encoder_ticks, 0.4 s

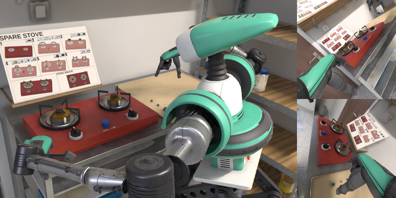R joints 118 105 -75 143 102 -75 16, 357 -271 217, 1 0 -100, 91 42 1, 62, tips 15 -6 125, 14 99 126, 6 43 74, -10 40 66, -21 39 60. L joints 55 99 -53 99 155 -53 -81, 478 382 120, 23 -32 -92, -52 76 -39, 90, tips 15 6 125, 21 -99 126, 4 -99 125, -12 -100 122, -28 -99 104. Torso joints 176. Base. Camera -115 938 729, 38 -81 -44, -89 -44 5
3393,3237,1194,3673,3208,1193,2232,62,15,-6,125,14,99,126,6,43,74,-10,40,66,-21,39,60,2678,3176,1444,3178,3817,1446,1131,90,15,6,125,21,-99,126,4,-99,125,-12,-100,122,-28,-99,104,176,0,0,2048

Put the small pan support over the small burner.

done
